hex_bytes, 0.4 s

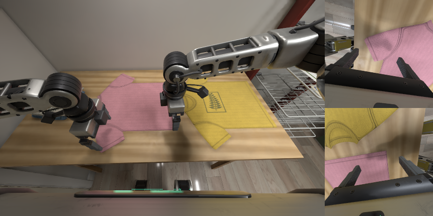R 42 384 245, 4 100 -1, 9 -1 -100, 110. L -215 391 176, 0 100 0, -2 0 100, 110. Base. Head 0 54. Camera 1284, 0 81 58, 100 0 0

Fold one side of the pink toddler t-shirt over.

7D986485381179D8AD000800800800800800800000800800800800800
